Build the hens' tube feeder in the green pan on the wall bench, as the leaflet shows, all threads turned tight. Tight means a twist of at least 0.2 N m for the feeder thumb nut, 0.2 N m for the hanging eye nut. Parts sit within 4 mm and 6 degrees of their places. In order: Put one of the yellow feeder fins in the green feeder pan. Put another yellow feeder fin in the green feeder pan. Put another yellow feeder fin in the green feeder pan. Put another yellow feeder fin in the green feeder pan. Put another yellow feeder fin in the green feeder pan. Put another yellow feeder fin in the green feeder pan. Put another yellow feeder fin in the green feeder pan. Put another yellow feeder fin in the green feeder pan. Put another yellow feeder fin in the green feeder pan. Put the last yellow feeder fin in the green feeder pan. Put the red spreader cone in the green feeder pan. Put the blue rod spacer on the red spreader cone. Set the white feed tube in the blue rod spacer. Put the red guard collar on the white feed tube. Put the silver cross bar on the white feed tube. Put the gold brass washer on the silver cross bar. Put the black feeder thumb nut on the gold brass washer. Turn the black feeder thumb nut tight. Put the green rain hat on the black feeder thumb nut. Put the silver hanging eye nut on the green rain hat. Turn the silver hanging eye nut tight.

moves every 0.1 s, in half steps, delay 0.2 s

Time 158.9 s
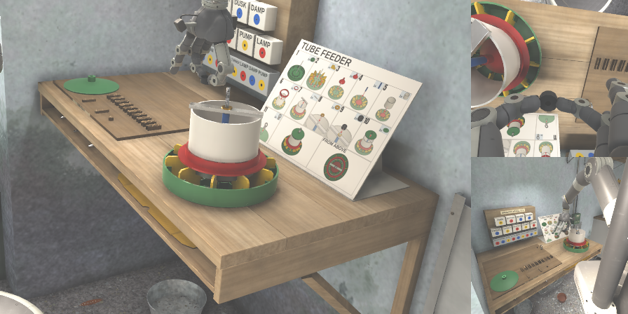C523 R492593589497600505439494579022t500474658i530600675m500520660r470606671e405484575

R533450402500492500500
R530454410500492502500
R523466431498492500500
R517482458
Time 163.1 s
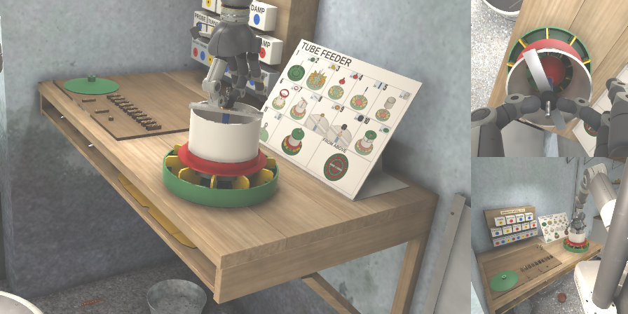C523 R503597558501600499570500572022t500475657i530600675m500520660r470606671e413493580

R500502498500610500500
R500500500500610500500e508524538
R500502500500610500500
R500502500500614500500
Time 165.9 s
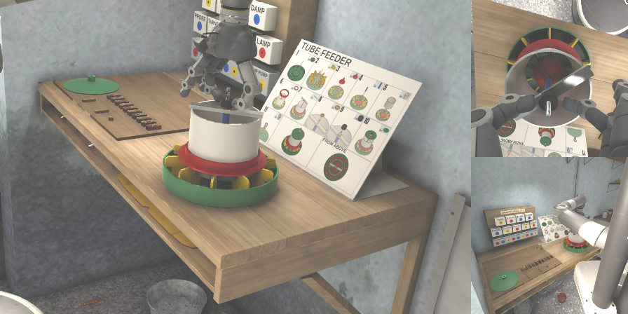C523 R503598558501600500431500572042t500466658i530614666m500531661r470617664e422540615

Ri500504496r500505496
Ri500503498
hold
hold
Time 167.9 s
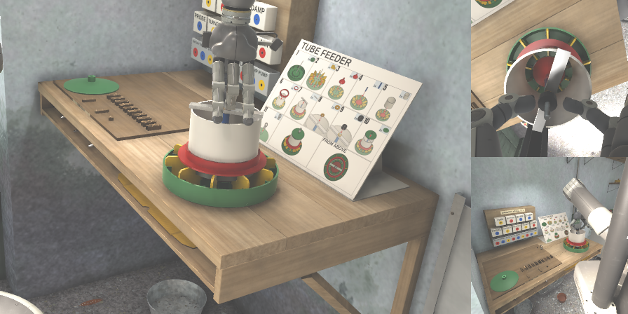C523 R503598557500600500531500405040t500467657i530625657m500531660r470625657e416505597

R502498502500388500500
R502500500500390500500e495478467
R500500500500390500500
R500500502500392500500
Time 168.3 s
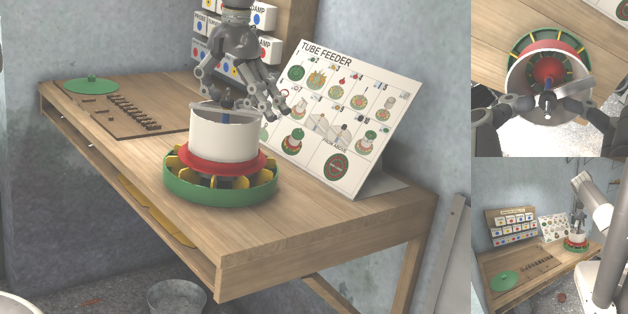C523 R504597557500600500593500464040t500467657i530625657m500531660r470625657e415498588

R500498502500392500500
R500498502500392500500e495486469
R498500502500392500500
R498500502500390500500
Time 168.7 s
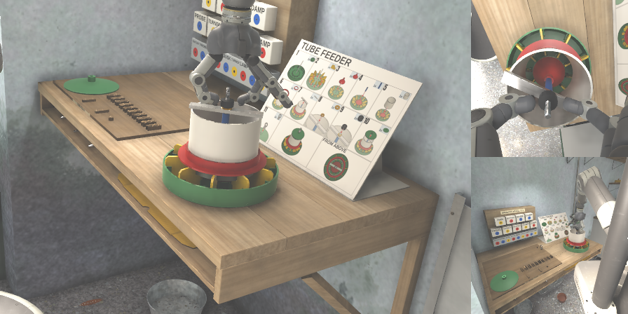C523 R504597558500600500588500547040t500467657i530625657m500531660r470625657e414494580

R498498500500390500500t500505500m500495500
R498500500500392500500e498490471
R498500500500394500500
R498500502500394500500t500504500m500495500
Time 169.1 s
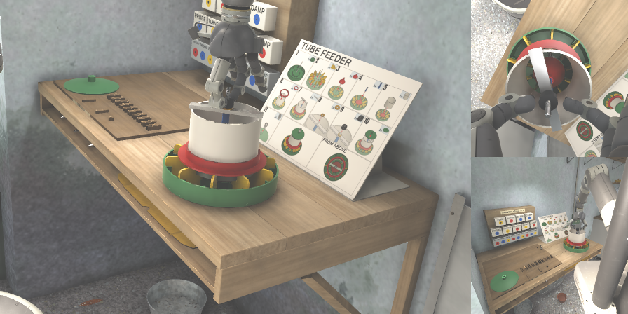C523 R503597558500600500522500597037t500469657i530625657m500529660r470625657e413491572

R498500500500400500500m500495500
R498500498500420500500
R498500500500442500500t500497500m500495500
R500500500500470500500t500500499m500497498r500499501
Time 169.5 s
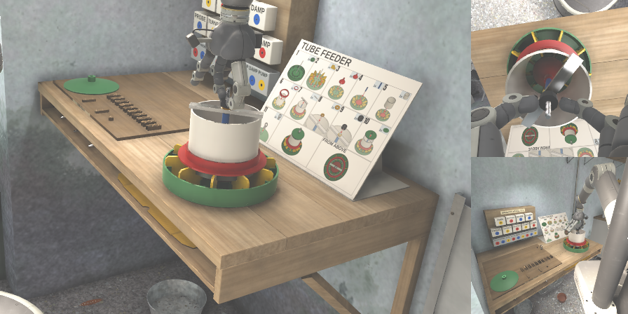C523 R503597558500600500447500585028t500472658i530625657m500523660r470625657e412490566

Rt500504498i500496503m500493496r500495504
Rt500507497i500492507m500490494r500493506
Rt500507497i500492507m500489494r500493506
R500498500500506500500i500492506m500488495r500492506
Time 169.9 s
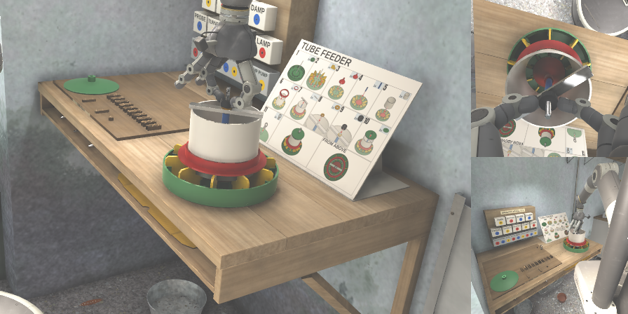C523 R503597558500600500431500572025t500473657i530622659m500521659r470622659e412489565

R500498500500526500500t500508498i500492506m500487495r500492506e502504514
R500498500502552500500i500492505m500487495r500492506
R502498500500580500500i500492505m500486494r500492505
R502500500500598500500t500509497i500492505r500492505
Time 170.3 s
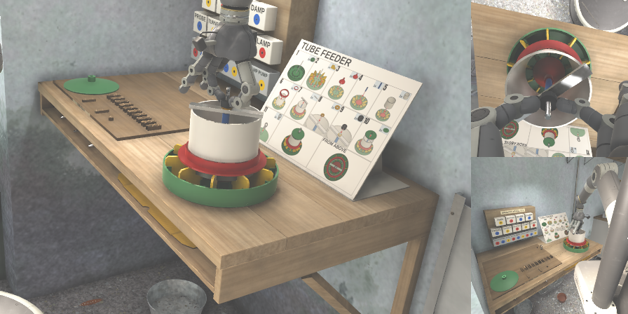C523 R503597558500600500442500582022t500474657i530613667m500520659r470613666e412490567

R502500500500606500500i500492505m500485493
R502500498500608500500i500492504r500494504e507510535
R502500498500610500500
R502500498500610500500
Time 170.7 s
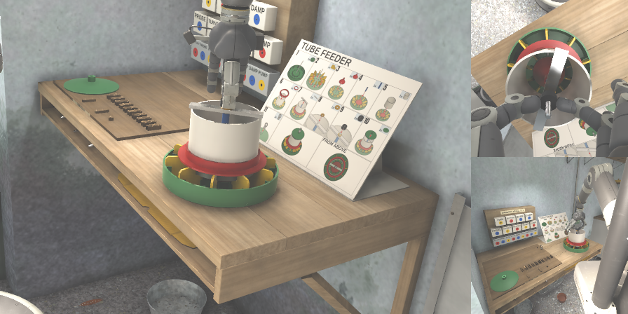C523 R503597558500600500515500599022t500475657i530603673m500520660r470605672e413491574

R502502498502608500500i500496502r500499500
R503502496500610500500i500496502r500501499e506518537
R503500496500610500500
R503502496500608500500r500498501
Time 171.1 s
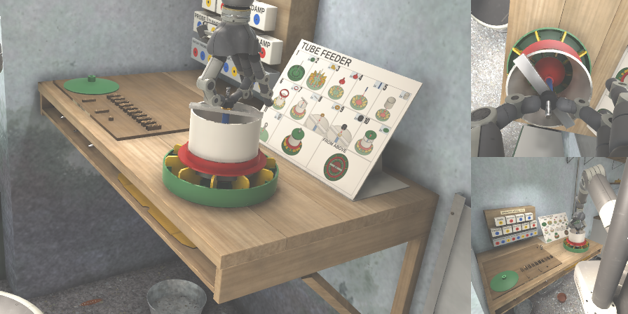C523 R503597558500600500584500554022t500475657i530598675m500520660r470601674e414494581

R501502496500608500500
R501502496500608500500e506524539
R501502496500610500500
R501502496500612500500
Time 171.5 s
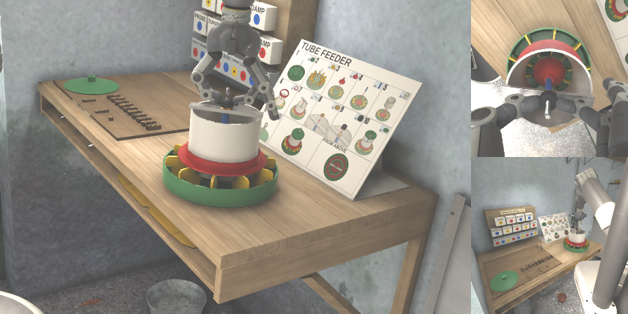C523 R503597557500600500596500472022t500475658i530595676m500520660r470600674e415499589

R499502496500614500500e506532539
R499502496500616500500
R498502498500616500500
R498502498500614500500e508542538
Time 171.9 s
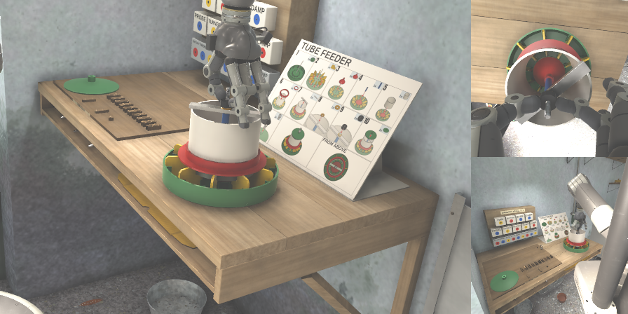C523 R503597557500600500539500408022t500475658i530595676m500520660r470599675e416506598

R498502498500614500500
R498502498500616502500
R498502500500616502500
R498502500500614500500e511556532
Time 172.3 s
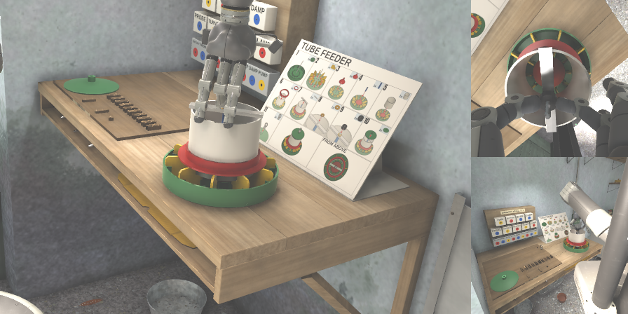C523 R503597557500600500453500412022t500475658i530595676m500520660r470599675e418515606

R498502500500614500500
R498502500500616502500
R500502500500616502500
R500502500500614500500
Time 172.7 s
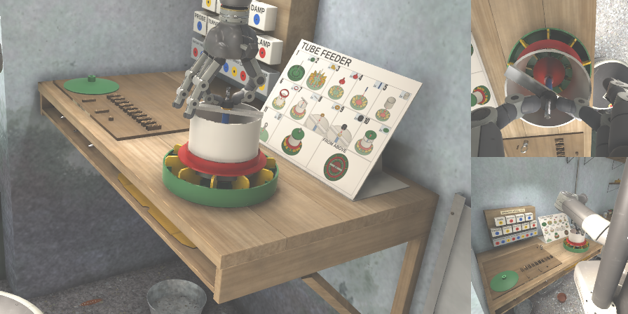C523 R503597557501600500402500482022t500475658i530595676m500520660r470599675e420527612

R500502500502604500500t500505498m500491496e513558508
R500502500502580500500t500501500m500499500
R500502500500550502500t500498500m500501500
R500502500500524502500t500497500m500502500
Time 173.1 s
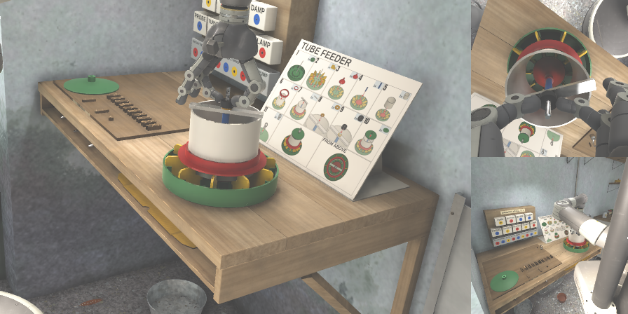C523 R503597558500600500420500560022t500475658i530595676m500520660r470599675e422539614

Rt500496500m500503500
Rt500493500i500507497m500508499r500506497
Rt500492500i500517491m500510499r500514491
R498500498500494500500t500496500i500517490m500507500r500519487
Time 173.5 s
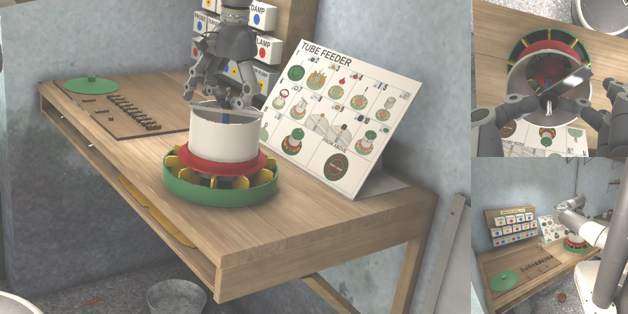C523 R503597558500600500431500573028t500472658i530595676m500523661r470599675e423540614

R498500498500474500500i500515490m500503500r500517488
R500500500500450500500i500512491r500513490
R500500500500420500500i500512491
R498500498500396500500i500509493r500503497
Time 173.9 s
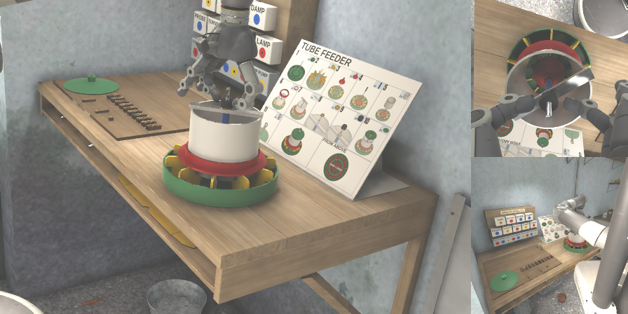C523 R503598558500600500422500562041t500467658i530613666m500531660r470619662e422537614

R499498496500386500500r500503497e490446486
R500498498500384500500i500502498r500504496
R500498498500386500500
R500498498500386500500i500501499
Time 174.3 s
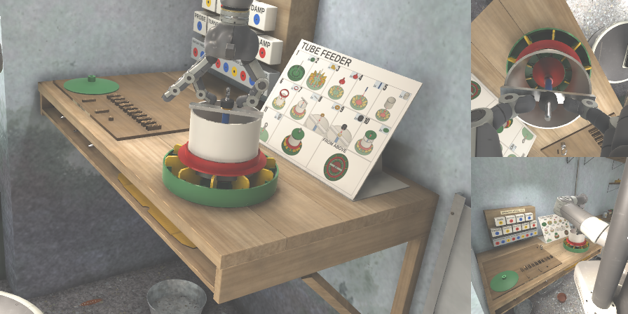C523 R503598557500600500401500486041t500467658i530624658m500531660r470621660e420525611

R500498498500386500500i500503497r500503497e490452474
R502500498500386500500
R502500498500386500500
R502498500500386498500e491458468
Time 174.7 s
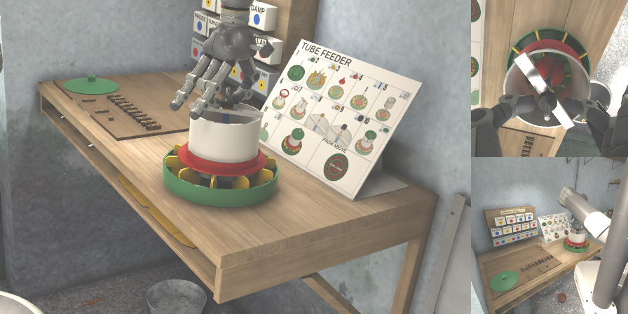C523 R503598557500600500449500414041t500467658i530622659m500531660r470621660e418513604

R502498500500386498500r500503497
R502500500500386500500
R502500498500386500500
R500500500500386500500r500503497e495472465
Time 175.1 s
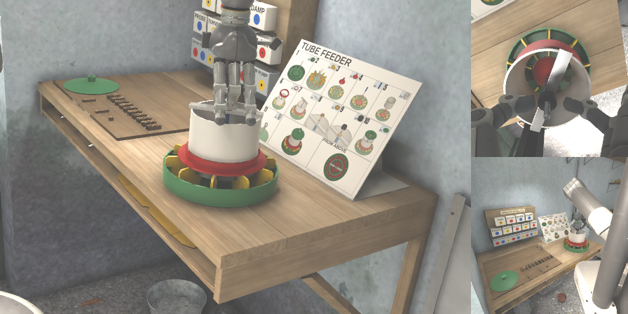C523 R503598557500600500535500406041t500467658i530622659m500531660r470620661e416504596

R500498502500388500500r500503497
R501498504500390500500r500503497
R500500502500392500500r500503497
R500500500500392500500e495484469
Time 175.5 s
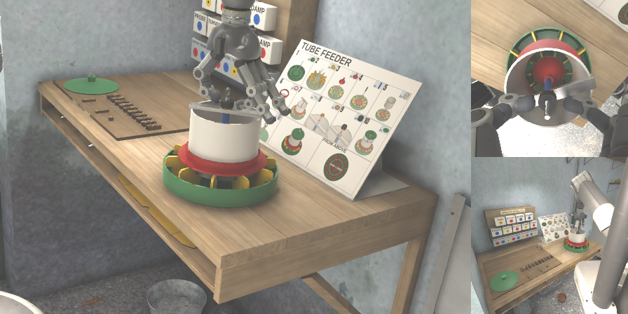C523 R504598557500600500595500468041t500467658i530622659m500531660r470618663e415498587

R500498502500392500500
R500500502500392500500
R498500500500392500500r500506495
R498500500500390500500t500502500i500502498m500499500r500509492e496488471
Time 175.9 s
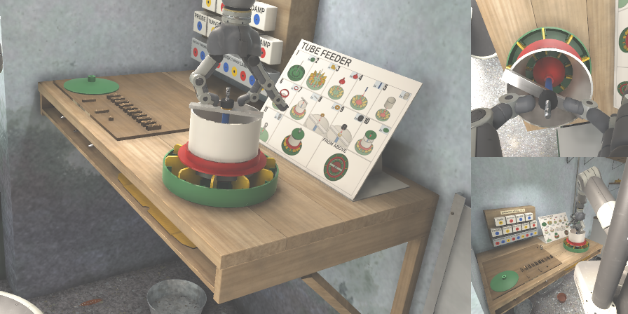C523 R504598558500600500586500550041t500467658i530622659m500531660r470616665e414494579

R498498502500390500500t500506500m500495500
R498500502500392500500
R498500500500392500500i500503497m500495500
R498500498500394500500t500503500m500495500
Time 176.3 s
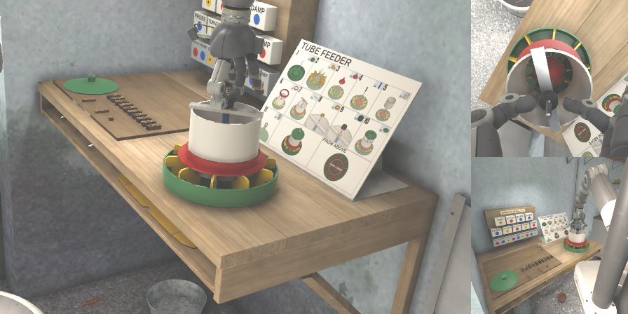C523 R503598558500600500518500598036t500469658i530621660m500529660r470619662e413491572

R498500500500404500500t500502500m500495500
R498500500500424500500t500502500m500495500e498498484
R498500500500448500500t500498500m500499500
R500500500500476500500t500501499i500503497m500496498r500504496
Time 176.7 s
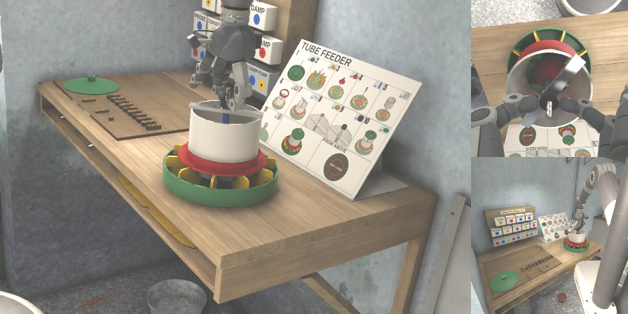C523 R503598558500600500444500583028t500473658i530621661m500524660r470620661e412490566

R500500498500494500500t500505497i500499500m500491495r500501499
Rt500508496i500495504m500486493r500496503
Rt500506497i500493505m500489495r500494505
R500498500500510500500t500507497i500494504m500488495r500494505
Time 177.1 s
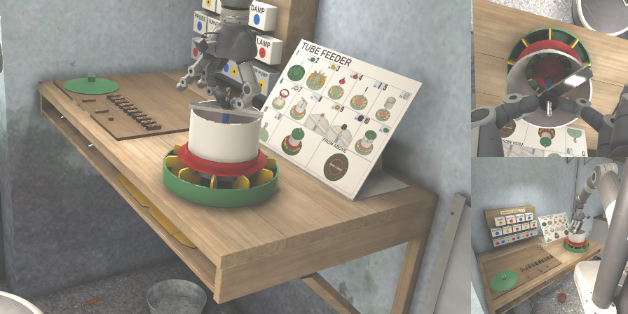C523 R503598558500600500430500572024t500474657i530618663m500521659r470618663e412490565

R500498500500534500500i500496502r500496503
R502498500500560500500t500508497m500488495r500497502
R502498500500584500500t500509497i500502498m500486494r500497502
R502498500502598500500
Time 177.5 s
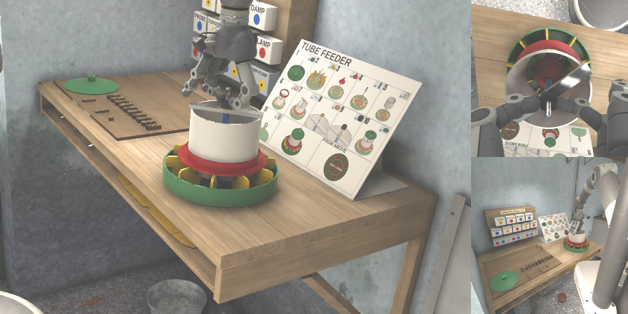C523 R503598558500600500445500584023t500474657i530605672m500520659r470611668e412490567

R502500500502606500500t500508497r500498501e505508535
R502500498500608500500r500498501
R502500498498608500500
R502500498500610500500r500496502
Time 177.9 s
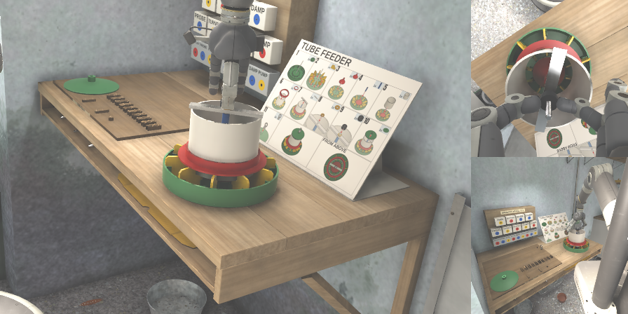C523 R503598558500600500519500598022t500475657i530602674m500521660r470608670e413492574

R502500498500610500500
R502500498500608500500r500496502e506518537
R503500496500610500500m500486493r500496502
R503500496500610500500r500496502
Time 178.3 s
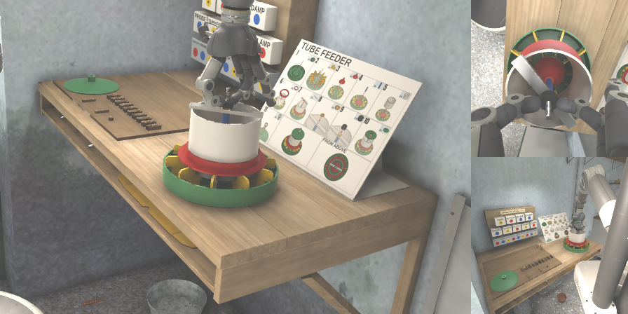C523 R503598558500600500586500550022t500475658i530602674m500520660r470604672e414495582

R503500496500608500500
R501500496500608500500r500496502e506524537
R501500496500610500500
R501502496500612500500
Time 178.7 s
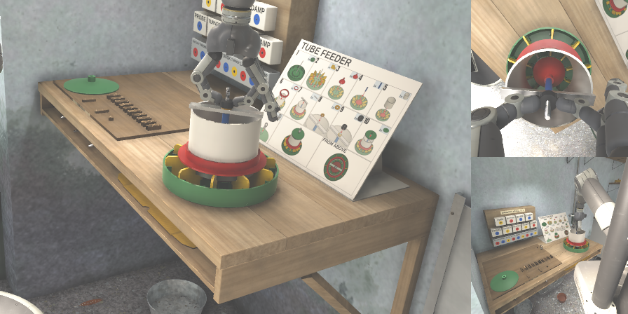C523 R504598557500600500595500468022t500474658i530602674m500520660r470600674e415499590

R499502496500614500500e506532539
R499500496500616500500
R498500498500616500500
R498502498500614500500i500506496r500498500e508542538
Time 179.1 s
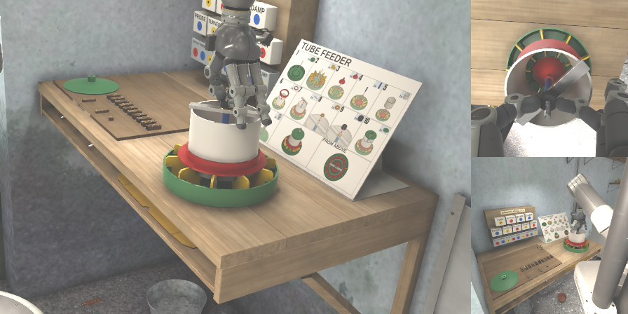C523 R503598557500600500535500406022t500474658i530602674m500520660r470597675e416506598

R498502498500614500500
R498502498500614500500
R498502498500616500500e511554532
R498502500500616502500
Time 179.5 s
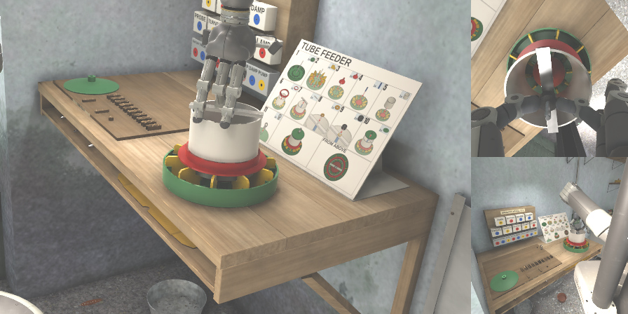C523 R503598557500600500449500414022t500474658i530603674m500520660r470595676e418515606

R498502500500616502500
R500502500502614500500
R500502500500614500500e514560516
R500502500500614502500r500499501
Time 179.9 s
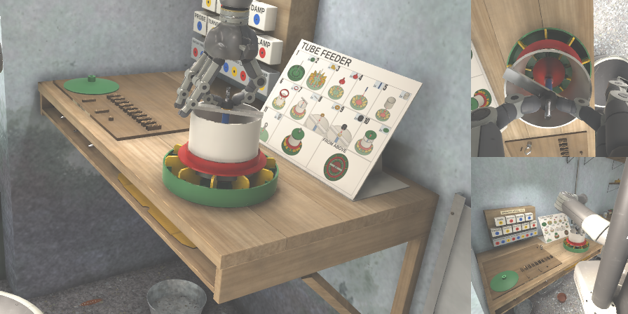C523 R503598557501600500401500487022t500475658i530603673m500520660r470595676e420527612

R500502500502600502500t500504498i500502499m500493497
R500502498502576500500t500499500i500501500m500499500r500500499
R500502498500546500500t500498500m500501500r500500499
R500502500500518502500t500497500m500502500r500501499
